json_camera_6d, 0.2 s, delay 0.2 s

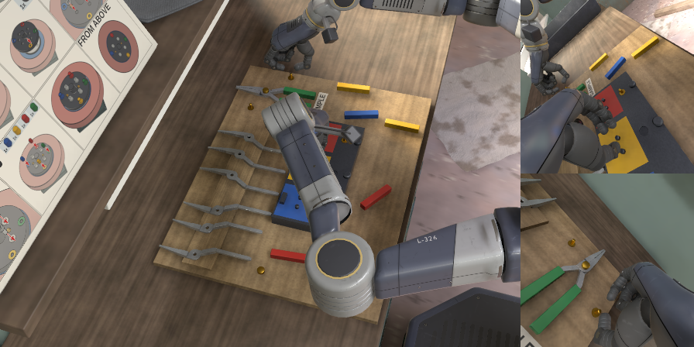R 66 -232 1565, 5 63 77, -100 -1 7, 9, tips 17 29 107, 18 64 108, 7 43 74, -10 40 66, -21 39 60. L 105 -39 1351, 5 64 77, -31 74 -59, 18, tips 15 -30 124, 23 -63 125, 6 -63 125, -10 -41 66, -21 -39 59. Base. Camera 1094, -5 -64 -77
{"right": {"position": [0.066, -0.232, 1.565], "rotation": [-0.055, 0.773, -0.632, -0.997, -0.012, 0.073], "gripper": 0.009, "thumb": [0.017, 0.029, 0.107], "index": [0.018, 0.064, 0.108], "middle": [0.007, 0.043, 0.074], "ring": [-0.010, 0.040, 0.066], "little": [-0.021, 0.039, 0.060]}, "left": {"position": [0.105, -0.039, 1.351], "rotation": [0.948, 0.210, -0.238, -0.314, 0.743, -0.591], "gripper": 0.018, "thumb": [0.015, -0.030, 0.124], "index": [0.023, -0.063, 0.125], "middle": [0.006, -0.063, 0.125], "ring": [-0.010, -0.041, 0.066], "little": [-0.021, -0.039, 0.059]}, "base": [0.000, 0.000, 0.000]}

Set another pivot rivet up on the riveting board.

{"right": {"position": [0.065, -0.232, 1.565], "rotation": [-0.055, 0.774, -0.631, -0.997, -0.012, 0.072], "gripper": 0.009, "thumb": [0.017, 0.029, 0.106], "index": [0.017, 0.064, 0.108], "middle": [0.007, 0.044, 0.075], "ring": [-0.010, 0.040, 0.066], "little": [-0.021, 0.040, 0.059]}, "left": {"position": [0.020, 0.010, 1.316], "rotation": [0.948, 0.210, -0.238, -0.314, 0.741, -0.594], "gripper": 0.018, "thumb": [0.015, -0.030, 0.124], "index": [0.024, -0.063, 0.126], "middle": [0.006, -0.063, 0.126], "ring": [-0.010, -0.041, 0.067], "little": [-0.021, -0.039, 0.060]}, "base": [0.000, 0.000, 0.000]}
